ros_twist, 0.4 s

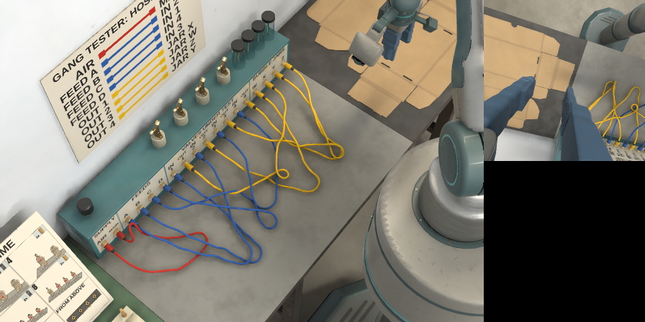R 380 -341 204, 1 0 -100, 0 100 0, 50. Camera -46 659 1502, 34 -37 -87, -77 -64 -3

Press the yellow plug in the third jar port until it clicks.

twist: {linear: {x: -0.042, y: -0.025, z: 0.009}, angular: {x: 0.01, y: 0.00, z: 0.01}}
gripper: {position: 0.050}
